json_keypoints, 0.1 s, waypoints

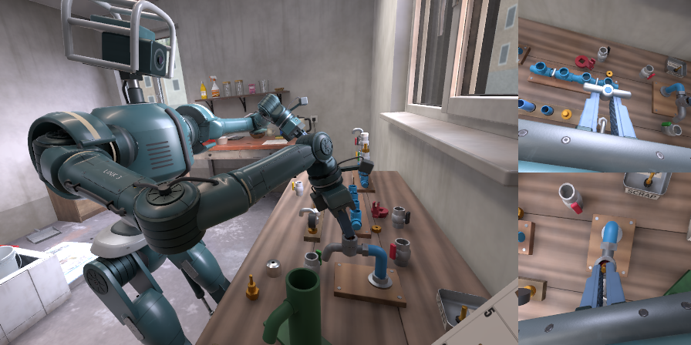R 580 -19 927, 32 12 -94, 38 -93 1, 7. L 476 265 1063, 71 3 -70, 4 -100 0, 16. Base. Camera 579 -536 1222, -35 89 -28, 94 34 -9
{"right": {"points": [540.7, -33.4, 1039.5, 574.6, -6.4, 926.8, 584.6, -31.0, 927.1]}, "left": {"points": [390.7, 261.3, 1148.0, 476.5, 247.3, 1063.4, 475.0, 283.3, 1063.5]}, "base": [0.0, 0.0, 0.000]}

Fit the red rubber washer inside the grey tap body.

{"right": {"points": [541.6, -33.5, 1036.7, 570.5, 4.1, 923.8, 589.3, -41.8, 924.2]}, "left": {"points": [391.2, 261.1, 1148.1, 476.6, 255.1, 1063.5, 475.8, 275.1, 1063.5]}}
